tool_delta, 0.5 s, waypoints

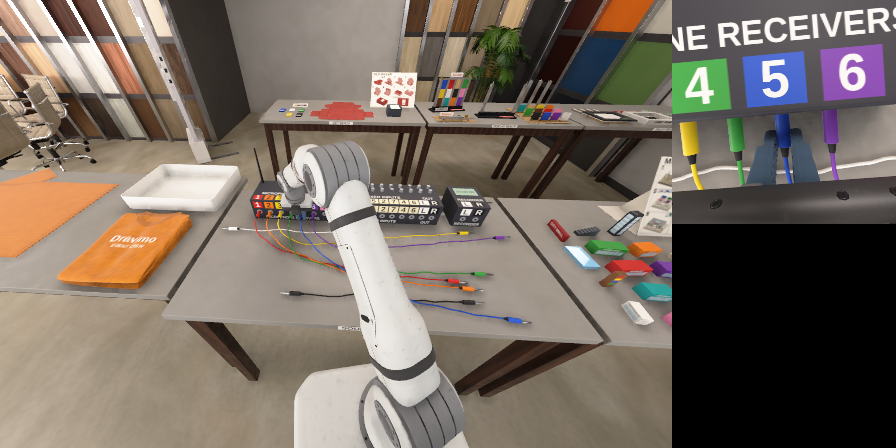R -140 592 692, 3 96 29, 100 -1 -6, 13. Base. Camera 1490, 0 68 74, 100 0 0

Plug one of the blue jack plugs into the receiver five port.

R497500498500503500511 B500500500
